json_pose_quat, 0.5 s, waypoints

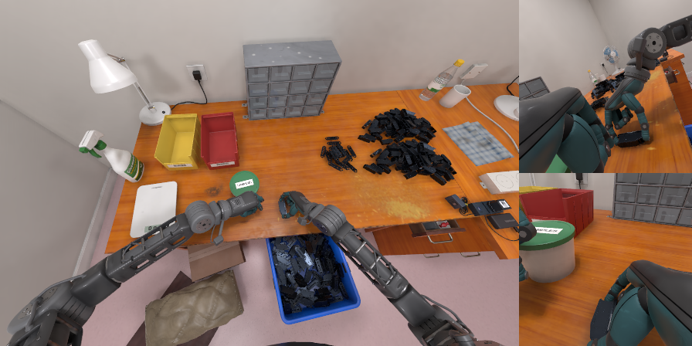R 407 -135 766, 0 51 -86, 100 -6 -3, 39, tips 15 9 124, 15 80 125, 6 45 62, -10 43 56. L 394 -36 838, 3 -48 -88, -37 81 -45, 0, tips 21 -44 80, 17 -48 125, 6 -43 74, -10 -40 66. Base. Head -9 63. Camera 222 -9 1473, 45 -7 -89, -15 -99 0
{"right": {"position": [0.407, -0.135, 0.766], "rotation": [0.191, -0.704, -0.660, -0.179], "gripper": 0.039, "thumb": [0.015, 0.009, 0.124], "index": [0.015, 0.080, 0.125], "middle": [0.006, 0.045, 0.062], "ring": [-0.010, 0.043, 0.056]}, "left": {"position": [0.394, -0.036, 0.838], "rotation": [0.035, 0.188, -0.950, 0.245], "gripper": 0.000, "thumb": [0.021, -0.044, 0.080], "index": [0.017, -0.048, 0.125], "middle": [0.006, -0.043, 0.074], "ring": [-0.010, -0.040, 0.066]}, "base": [0.000, 0.000, 0.000], "head": [-0.149, 1.101]}

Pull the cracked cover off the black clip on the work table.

{"right": {"rotation": [0.192, -0.704, -0.660, -0.178], "gripper": 0.024, "thumb": [0.015, 0.020, 0.124], "index": [0.015, 0.070, 0.124]}, "left": {"position": [0.409, -0.080, 0.816], "index": [0.017, -0.049, 0.124]}}
